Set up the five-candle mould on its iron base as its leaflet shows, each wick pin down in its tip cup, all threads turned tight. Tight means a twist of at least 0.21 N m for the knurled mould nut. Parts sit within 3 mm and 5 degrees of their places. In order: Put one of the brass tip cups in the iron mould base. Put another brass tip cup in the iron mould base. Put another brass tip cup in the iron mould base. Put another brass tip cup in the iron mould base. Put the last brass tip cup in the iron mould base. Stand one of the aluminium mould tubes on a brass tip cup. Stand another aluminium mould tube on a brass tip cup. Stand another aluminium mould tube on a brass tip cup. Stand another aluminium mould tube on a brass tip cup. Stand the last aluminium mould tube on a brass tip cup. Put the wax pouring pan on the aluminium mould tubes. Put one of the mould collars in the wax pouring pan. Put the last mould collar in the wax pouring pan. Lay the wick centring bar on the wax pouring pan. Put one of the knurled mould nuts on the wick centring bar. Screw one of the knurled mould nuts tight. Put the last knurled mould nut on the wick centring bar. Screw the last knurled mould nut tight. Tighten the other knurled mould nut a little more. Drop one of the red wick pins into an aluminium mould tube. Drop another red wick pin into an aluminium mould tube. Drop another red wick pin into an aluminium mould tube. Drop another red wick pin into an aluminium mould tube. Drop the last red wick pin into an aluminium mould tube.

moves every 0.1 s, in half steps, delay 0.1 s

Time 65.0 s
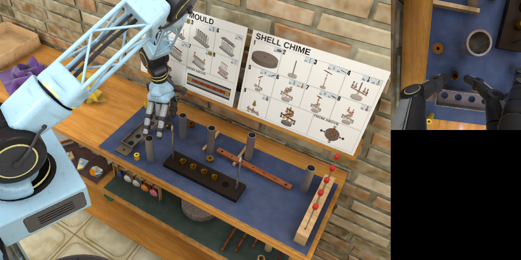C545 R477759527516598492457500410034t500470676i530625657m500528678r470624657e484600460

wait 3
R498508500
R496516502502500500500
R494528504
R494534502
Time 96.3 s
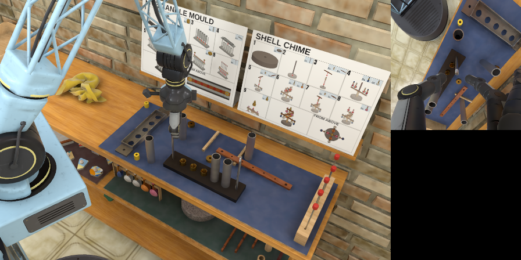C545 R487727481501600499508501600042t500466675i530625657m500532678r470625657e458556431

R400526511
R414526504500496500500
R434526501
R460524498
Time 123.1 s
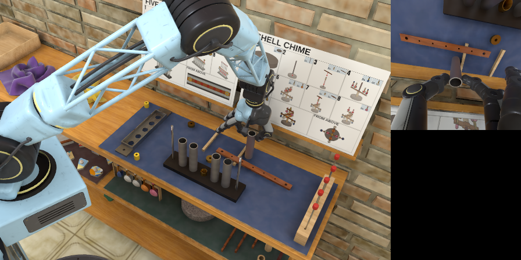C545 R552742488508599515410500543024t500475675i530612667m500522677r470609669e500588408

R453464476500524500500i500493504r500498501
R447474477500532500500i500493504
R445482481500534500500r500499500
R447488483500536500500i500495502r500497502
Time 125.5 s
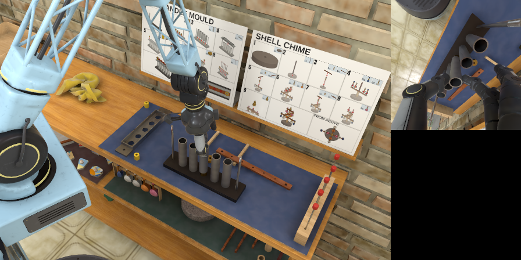C545 R510734465518598499504500600024t500475675i530594677m500522677r470597676e457559439

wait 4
R498502500
hold
R498504500502500498500
R498508500
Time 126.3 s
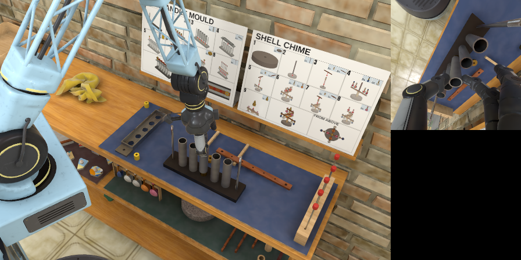C545 R510734465518598499504500600024t500475675i530594677m500522677r470597676e457559439

R498510500
R498512500
R498512498
R498512498
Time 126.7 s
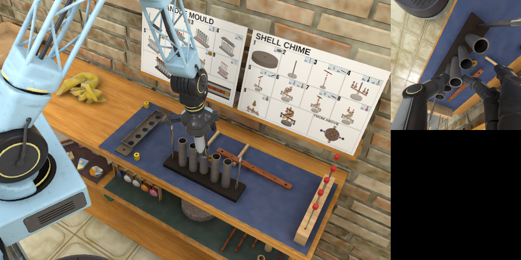C545 R510736465518598500504499600024t500475675i530594677m500522677r470597676e458560441

R498510500
R498510500
R498510500
R498512500
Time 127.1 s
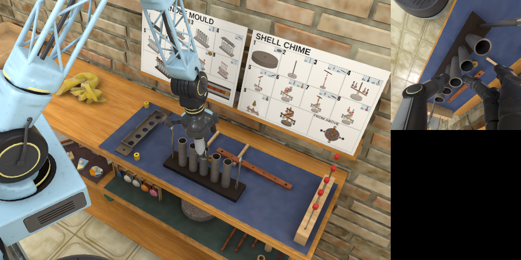C545 R510738465518598500504499600024t500475675i530594677m500522677r470597676e459561442

R496510500
R496508498
R498504498
hold
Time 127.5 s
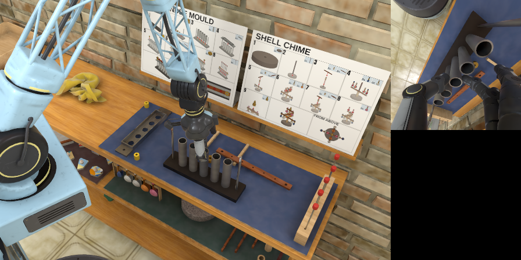C545 R510740465518598500504499600024t500475675i530594677m500522677r470597676e459563444

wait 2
Rt500506498m500490497
R498504500t500499500m500499500
Rm500501500
R498500498
R498494498t500499500m500501500
R496484500m500501500
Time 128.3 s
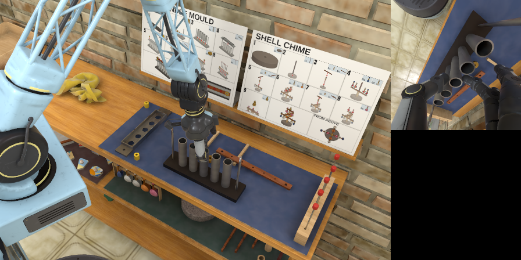C545 R510740465518598500504499600028t500473675i530594677m500524678r470597676e460563444

R492470504500496500500t500495500i500502499m500505500r500502499
R485456511500492500500t500490500i500516491m500509500r500514492
R473450523500484502500t500488500i500517491m500512500r500517490
R462454538498474504500t500487500i500517490m500513500r500516490
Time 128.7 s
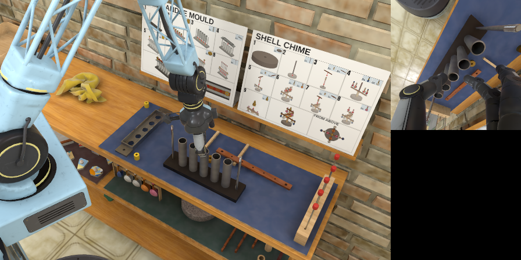C545 R508733467518598501500499600039t500467676i530602673m500530678r470604672e456559440

R455466556498468506500t500488500i500516489m500512500r500513490
R452480571498466508500t500490500i500513490m500510500r500510492
R448494579498466508500i500510492r500509493
R444504585498464506500
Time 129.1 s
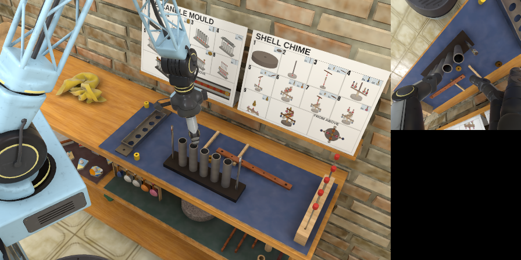C545 R499726479514599503478500597065t500455676i530621660m500543678r470620661e453554434

R440516587498464506500i500503497
R438526583498464506500r500501499
R438536579498464506500r500502498
R434544571498466506500i500503497
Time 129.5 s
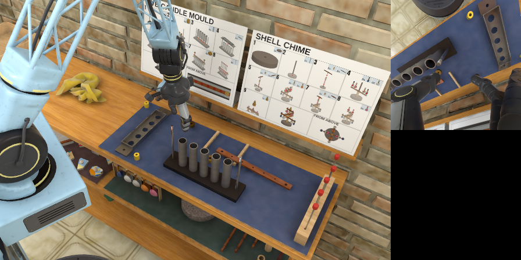C545 R487730496509600504453501588069t500452676i530622659m500545678r470623659e454558440

R429552566498468504500
R427556560498468504500r500503497
R425560556498468504500
R425562552498468504500
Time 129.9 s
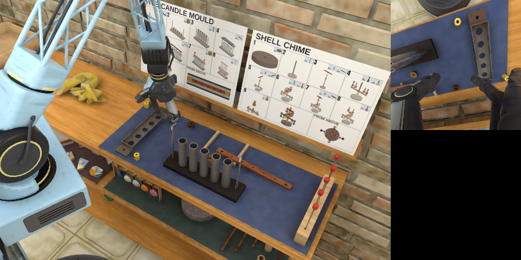C545 R473741510505600503434501575069t500452676i530622660m500545678r470623659e456566453

R424564550498470504500
R428562548498472504500
R438558539498476504500
R451550531498480502500
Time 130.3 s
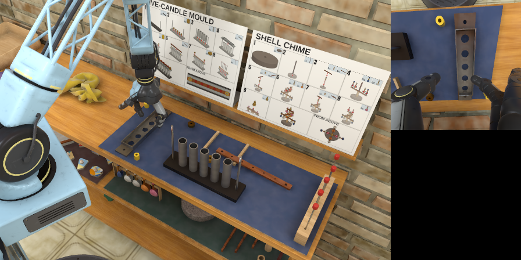C545 R458753520501600501419500559070t500452676i530622659m500545678r470623659e455576468

R469536516
R484522507500494500500
R494510500
hold
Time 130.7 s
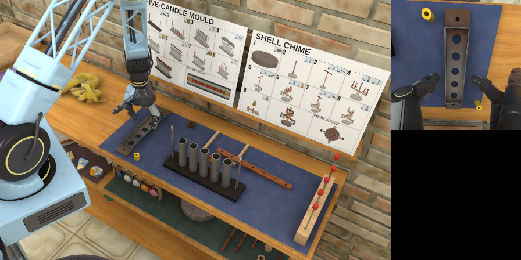C545 R453760523500600500415500553070t500452676i530622659m500545678r470623659e453583475

hold
hold
hold
hold
hold
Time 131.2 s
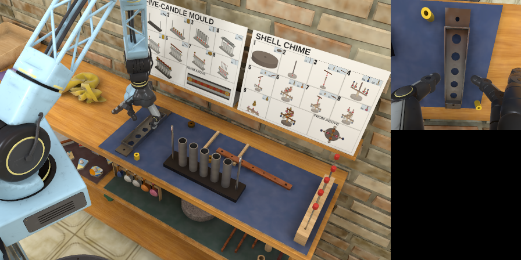C545 R453760523500600500415500553070t500452676i530622659m500545678r470623659e453584475

R500506498
R500510496
R500518496
R500524496
R498530496
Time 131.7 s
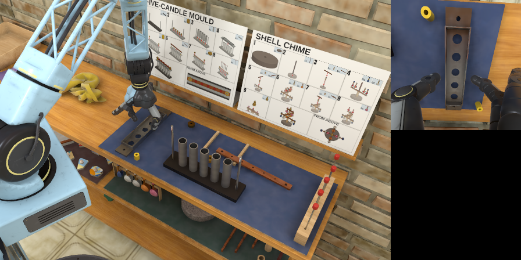C545 R453762523500600500415500553070t500452676i530622659m500545678r470623659e454585476

R498528498
R498522498
R498514498
R498508498
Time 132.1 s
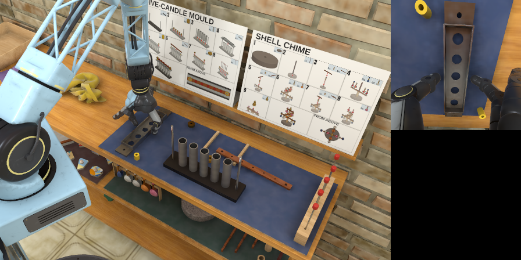C545 R453767523500600500415500553070t500452676i530622659m500545678r470623659e454589480

hold
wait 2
Rt500503500i500503497m500497500r500502498
Rt500507500m500493500
Rt500510500m500490500
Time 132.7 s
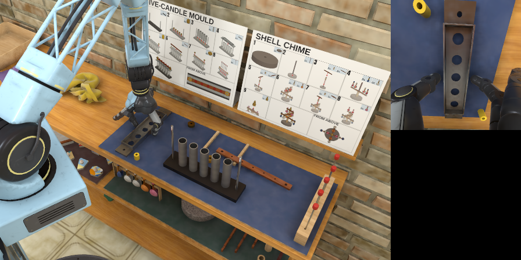C545 R453768523500600500415500553068t500453676i530622660m500544678r470622659e453589480

Rt500512500i500503497m500488500
Rt500502500m500497500
Rt500507499i500501499m500488498r500501499
Rt500513497i500498502m500477494r500497502
Rt500519495i500494505m500471491r500494505
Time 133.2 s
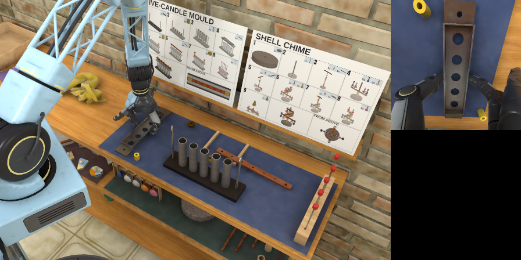C545 R453768523500600500415500553053t500461676i530621661m500537678r470621660e453589480

R498496498i500492506r500492506
R498488498t500521494i500492506m500470490r500494504
R502474496500504500500t500521495i500493505r500495503
R505458490500510500500i500494504r500499501
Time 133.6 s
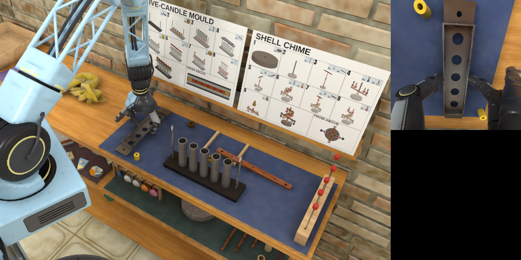C545 R453767523500600500415500553050t500462675i530613667m500535678r470610669e453588480

R515442479500518500500t500520495r500502499
R522432469500526500500
R528430463500532500500i500497502
R532432460500536500500
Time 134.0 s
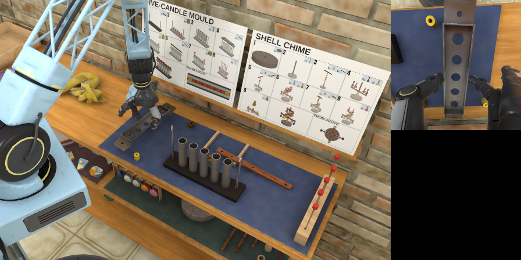C545 R456756519500600500422500563049t500462675i530607671m500535678r470607671e454579471

R534432460498538500500
R536432458498538500500
R538430460498540500500
R538430462498540500500
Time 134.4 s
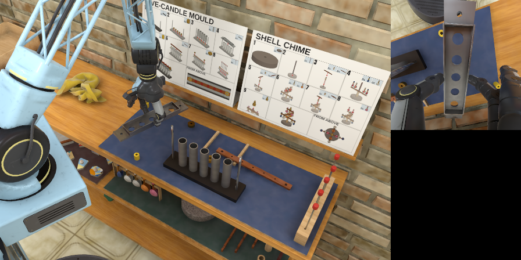C545 R463742511500600500441500581049t500462675i530605672m500535678r470608670e454568458

R540430464500538500500
R542432464500538500500
R546434462498538500500
R548440460498538500500
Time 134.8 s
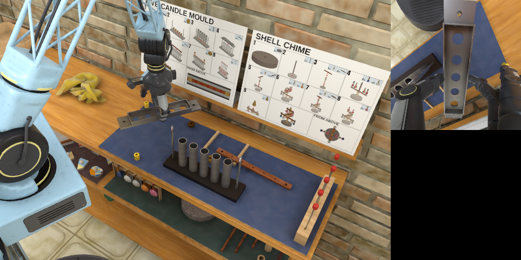C545 R472727504500600500466500594049t500462675i530605672m500535678r470608670e451558444

R550448455498538500500
R549456447500538500500
R551464443500538498500
R553472437500538498500
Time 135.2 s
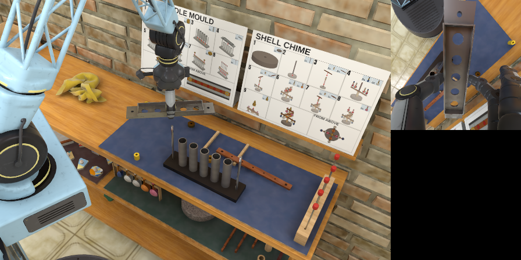C545 R483716495500600500493500600049t500462675i530605672m500535678r470608670e449552433

R555478433498538500500
R556484429500538500500
R556490429500540500500
R556498429500538500500
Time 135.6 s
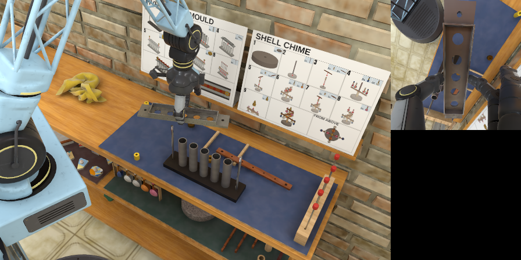C545 R495712482500600500521500598049t500462675i530605672m500535678r470608670e448549426

R557510437500536500500
R553520443500532500500
R540528456500526500500
R525528473500516500500
